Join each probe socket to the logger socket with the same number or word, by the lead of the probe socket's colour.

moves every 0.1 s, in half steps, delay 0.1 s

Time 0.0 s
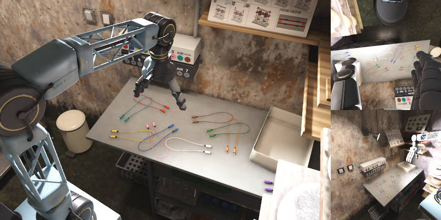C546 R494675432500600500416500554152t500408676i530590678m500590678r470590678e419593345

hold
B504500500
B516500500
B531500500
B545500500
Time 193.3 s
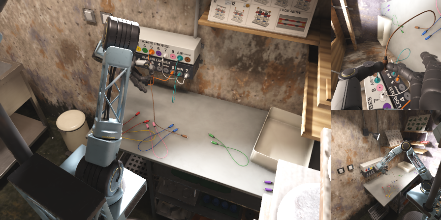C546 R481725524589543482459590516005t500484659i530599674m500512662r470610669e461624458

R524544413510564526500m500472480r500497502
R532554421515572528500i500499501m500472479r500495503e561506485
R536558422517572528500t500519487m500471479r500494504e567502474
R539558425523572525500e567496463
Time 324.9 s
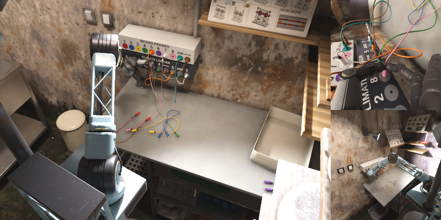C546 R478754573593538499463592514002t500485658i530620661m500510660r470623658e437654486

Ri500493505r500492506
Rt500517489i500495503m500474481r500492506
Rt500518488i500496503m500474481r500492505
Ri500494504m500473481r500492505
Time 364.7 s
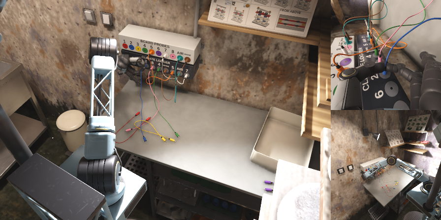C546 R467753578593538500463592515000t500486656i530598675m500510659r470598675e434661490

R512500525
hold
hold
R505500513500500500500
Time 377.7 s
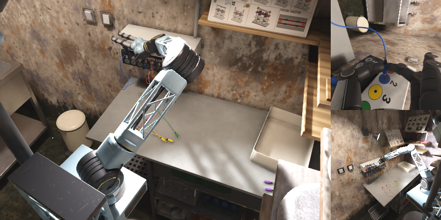C546 R444725583428549549454413520004t500484657i530608670m500512660r470606672e515645444

R506502521
R503502518
R501502514
R498502511
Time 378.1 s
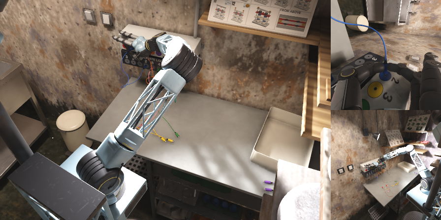C546 R445726588428549549454413520004t500484657i530608670m500512660r470606672e514648448

R497502510
R497502510
R501502508
R504500505
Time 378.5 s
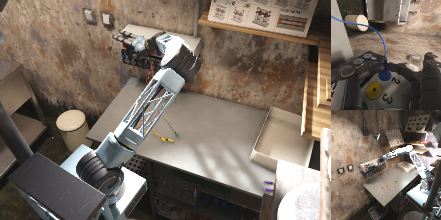C546 R444726590428549549454413520004t500484657i530608670m500512660r470606672e513649450

R508498505502502499500
R510496505502504499500
R510496505504506499500
R513496506504506499500
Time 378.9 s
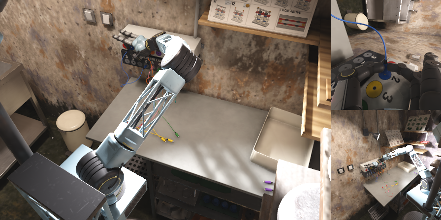C546 R445726590429549551454413520004t500484657i530608670m500512660r470606672e514649449

R511496506
hold
R508498505
R508498505
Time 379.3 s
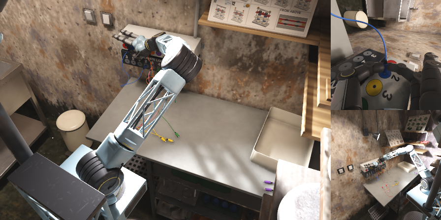C546 R445726590430549552454413520004t500484657i530608670m500512660r470606672e514649449

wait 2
R505498502
R501500502t500514492m500477485
R500500500t500505498m500491496r500501500
Rt500499500m500499500
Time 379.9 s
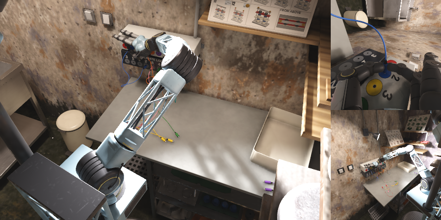C546 R445726590430549553454413520005t500484657i530608670m500512660r470606672e514649448

Rm500500499
Rt500499499m500500499
Rt500499499m500500499r500498501
Rt500497499m500502499r500498502
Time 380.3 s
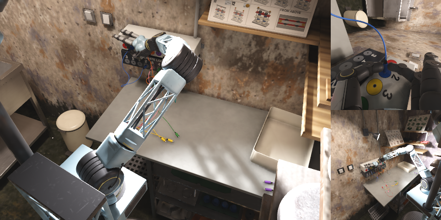C546 R446725590430549553454413520008t500482657i530608670m500514661r470606671e514648448

Rt500493500i500505496m500508499r500506497
Rt500492501i500511492m500509499r500513491
R500500500t500495501m500506500r500515489
Rt500500501i500509494m500501500
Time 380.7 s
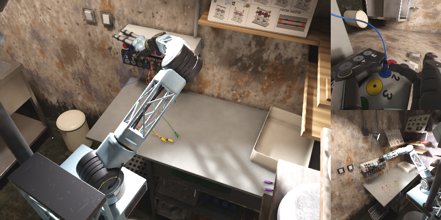C546 R446726590430549553454413520019t500477657i530610669m500520660r470610669e514649448

Ri500505496r500509493
Ri500506495
Ri500507494r500505496
hold
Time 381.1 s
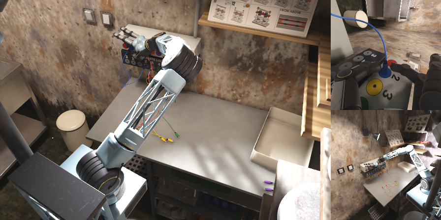C546 R446726591430549553454413520021t500477658i530619662m500521660r470621661e514649448

Ri500503497
hold
Ri500502498
R497500497502504499500i500504496
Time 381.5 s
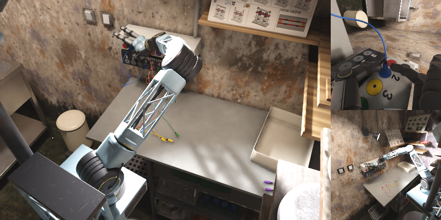C546 R446726590430549553454413520021t500477658i530622659m500521660r470624657e514649448

R495500491504510499500
R493500488507512497500
R492500486507514497500
R493502488506512498500
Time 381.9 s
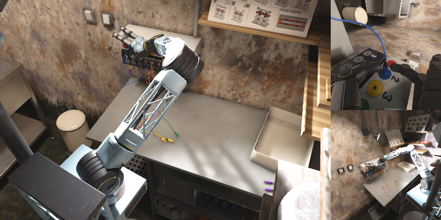C546 R445726589434548558454413520021t500477658i530622660m500521660r470625657e516647445

R495500491506510498500
R498500494
hold
hold
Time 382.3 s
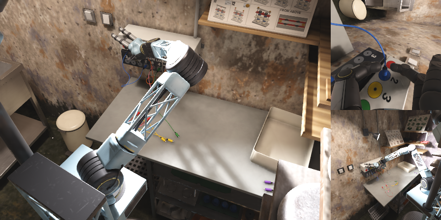C546 R444726587439547564455413520021t500477658i530622660m500521660r470625657e518647442

Rt500502500i500503497m500498500
Rt500505500m500495500
hold
Rt500504500m500495500
Rt500504500m500495500
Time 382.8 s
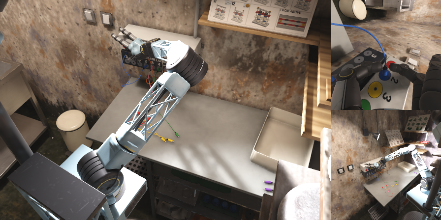C546 R444726587439547564455413520014t500480658i530621660m500517660r470625657e518647442

Rm500495500
Rt500504500m500495500
Rt500499500m500495500
Rt500502498i500503497m500496498
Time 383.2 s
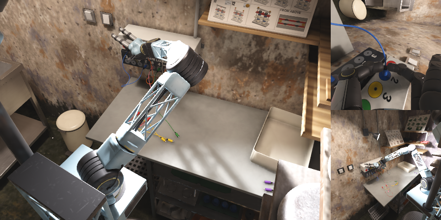C546 R444726587439547564455413520006t500483658i530621660m500512660r470625657e518647442

Rt500507495i500500499m500488492r500496504
Rt500513492i500496503m500482487r500493506
Rt500513492i500494505m500481487r500493506
Rt500510495i500493505m500484491r500492506
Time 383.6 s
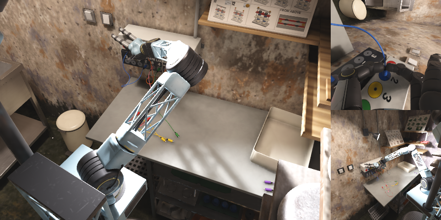C546 R444726587439547564455413520002t500484657i530617664m500509659r470622660e518647442

Rt500508497i500495504m500488494r500492506
Rr500492506
Rt500508496i500495503m500487493r500492505
Ri500497502r500492505
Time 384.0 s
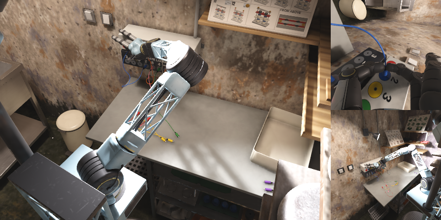C546 R444726587439547564455413520001t500485657i530610669m500510659r470613667e518647442

Rr500493504
Ri500497502r500492504
Rt500507496i500499500m500488493r500496502
Rt500501498i500507495m500497497r500508495
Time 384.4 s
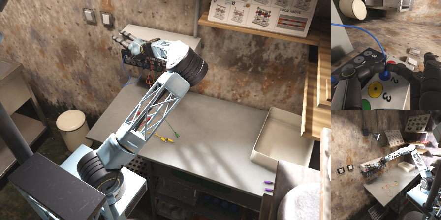C546 R444726587439547564455413520001t500485657i530607671m500510659r470604672e518647442

Rt500494500i500510493m500507500r500516490
Rt500492501i500517487m500511501r500516489
Rt500492501i500512491m500511501r500515489
Ri500510492m500507501r500510492
